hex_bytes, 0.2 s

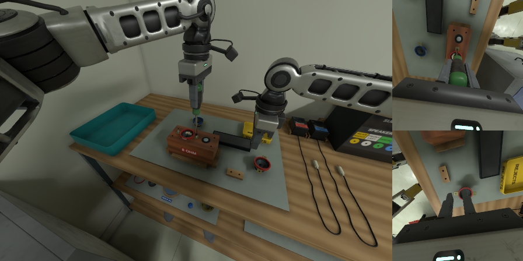R 189 299 299, 1 100 0, 36 -1 93, 22. L 2 192 371, 1 100 0, -42 1 -91, 29. Base. Head 0 40. Camera 1294, 0 64 77, 100 0 0

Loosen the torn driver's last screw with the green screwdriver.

800800800800800800CBB8037F97FF80280724AFFF800800800800800
